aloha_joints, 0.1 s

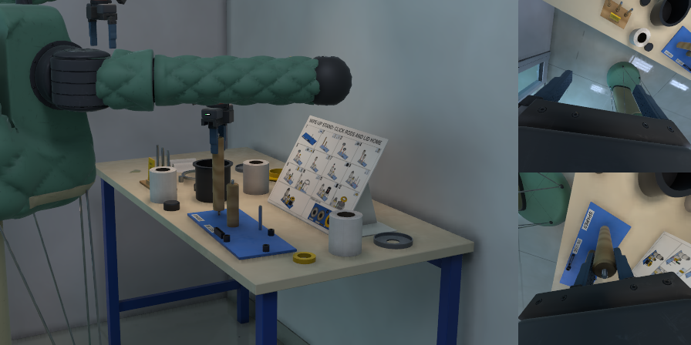R joints 89 34 -95 122 -94 86 -28, 601 -19 211, 0 0 -100, 90 44 0, 33. L joints 153 80 -126 132 114 -103 51, 485 421 485, 0 0 -100, 0 -100 0, 110. Torso joints 682. Base. Camera -720 -1828 697, 61 75 -24, 78 -63 0
[2.673, 1.401, -2.207, 2.296, 1.993, -1.799, 0.887, 1.00, 1.560, 0.602, -1.658, 2.134, -1.641, 1.494, -0.489, 0.30, 0.682, 0.000, 0.000, 0.000]

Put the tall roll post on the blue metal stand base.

[2.673, 1.401, -2.207, 2.296, 1.993, -1.799, 0.887, 1.00, 1.549, 0.600, -1.664, 2.132, -1.655, 1.487, -0.488, 0.00, 0.682, 0.000, 0.000, 0.000]
